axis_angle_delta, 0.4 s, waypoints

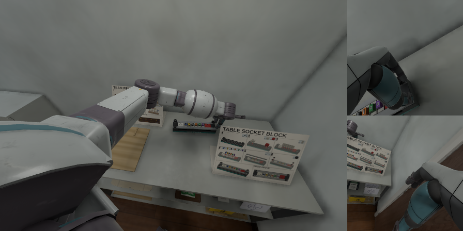R 152 -499 588, 0 0 -100, 100 0 0, 119, tips 21 -14 152, 30 130 154, 6 130 154. L 789 105 74, -3 -1 -100, -86 -51 3, 18, tips 21 -32 153, 23 -87 156, 9 -55 92. Base. Head 34 44. Camera 126 46 730, 59 40 -70, 56 -83 0

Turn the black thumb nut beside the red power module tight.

right position: -0.1 0.0 0.0; rotation: 0.54 -0.84 0.08 0.2; thumb: 0.0 0.0 0.0; index: 0.0 0.0 0.0; middle: 0.0 0.0 0.0
left position: -2.2 3.3 0.2; rotation: 0.49 -0.87 0.09 1.4; gripper: 1.6; thumb: 0.0 0.0 0.0; index: 0.0 0.3 -0.1; middle: 0.0 0.0 0.0
base: 0.0 0.0 0.0
